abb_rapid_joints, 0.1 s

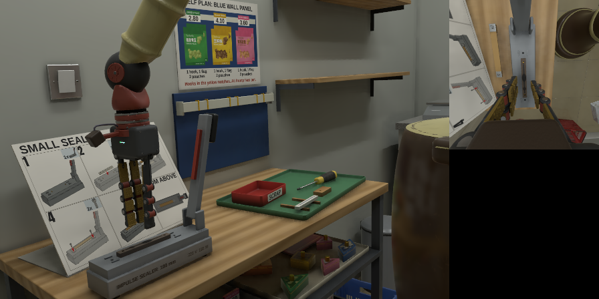R joints -46 34 35 73 0 38 114, 472 460 122, -1 -1 -100, -93 -37 1, 32. Torso joints 354. Camera -318 636 380, 90 -41 -17, -42 -90 -5
MoveAbsJ [-46.1,34.4,35.5,72.9,0.3,37.6,114.1], vmax, fine, tool0;
g_MoveTo 31.8;
Set_torso [353.9];

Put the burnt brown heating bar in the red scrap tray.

MoveAbsJ [-46.0,35.1,35.6,72.5,0.3,37.2,114.0], vmax, fine, tool0;
